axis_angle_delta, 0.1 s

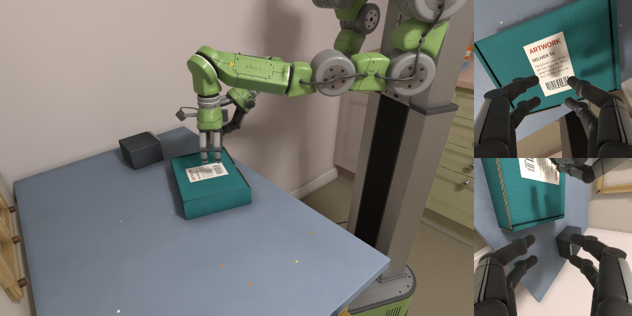R 521 -115 134, 79 8 -60, 60 5 80, 50, tips 18 -33 147, 18 33 146, -18 33 146, -18 -33 147. L 563 46 113, 3 -1 -100, -26 -96 0, 40, tips 19 28 146, 18 -28 147, -18 -27 146, -18 27 147. Base. Camera 658 809 544, -18 -84 -51, -97 24 -6

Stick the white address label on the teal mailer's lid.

right position: 0.0 0.0 -0.1; gripper: 5.0; thumb: 0.0 0.0 0.0; index: 0.0 0.0 0.0; middle: 0.0 0.0 0.0; ring: 0.0 0.1 0.0
left position: 0.8 3.0 2.0; rotation: -0.33 -0.95 0.00 6.4; gripper: 6.0; thumb: 0.0 1.0 0.0; index: 0.0 -0.9 0.0; middle: 0.0 -1.1 0.0; ring: 0.0 1.0 0.0
base: 0.0 0.0 0.0
